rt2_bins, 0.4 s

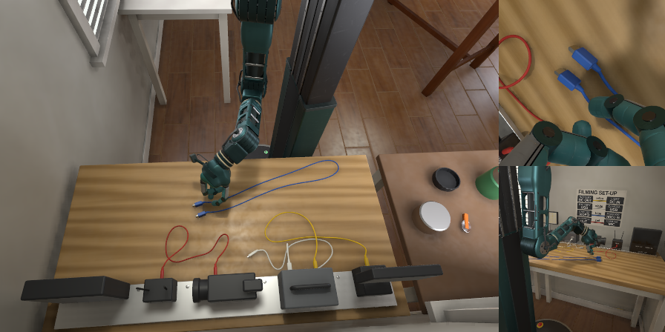R 279 296 66, 29 34 -89, -92 -18 -36, 24, tips 0 29 106, 14 8 153, -14 8 152. Base. Camera 255 649 967, -12 -44 -89, -98 20 3

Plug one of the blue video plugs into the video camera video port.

0 138 137 114 128 128 125 214 128 128 128 128 128 128 128 128 128 128 128 128
